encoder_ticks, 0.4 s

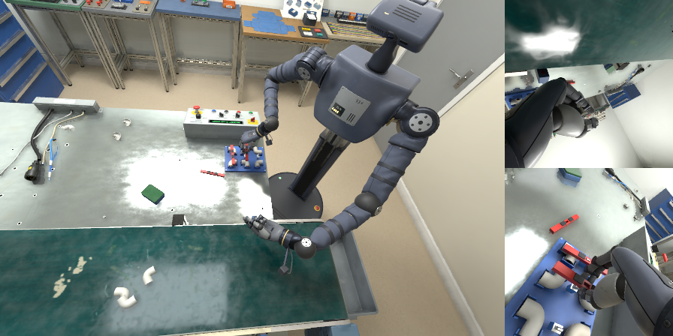R joints -26 46 -23 129 -13 -82 90, 301 -317 90, 0 0 -100, 73 -68 0, 11, tips 15 33 124, 24 59 125, 7 58 126, -10 42 56, -22 42 51. L joints 40 13 -31 57 101 -62 102, 648 -6 266, 22 -91 35, -1 36 93, 0, tips 15 -36 125, 16 -58 126, 7 -44 74, -10 -40 66, -21 -40 59. Torso joints 824. Base. Camera 899 121 1011, -48 -30 -83, -67 73 13
1749,2566,1783,3519,1902,1114,3073,11,15,33,124,24,59,125,7,58,126,-10,42,56,-22,42,51,2504,2197,1692,2697,3194,1337,3208,0,15,-36,125,16,-58,126,7,-44,74,-10,-40,66,-21,-40,59,824,0,0,2048

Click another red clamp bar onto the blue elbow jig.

1768,2539,1764,3473,1884,1125,3069,0,16,53,117,22,50,121,5,47,120,-11,42,57,-21,41,52,2503,2197,1692,2698,3193,1338,3208,0,15,-36,125,16,-58,126,7,-44,74,-10,-40,66,-21,-40,59,824,0,0,2048
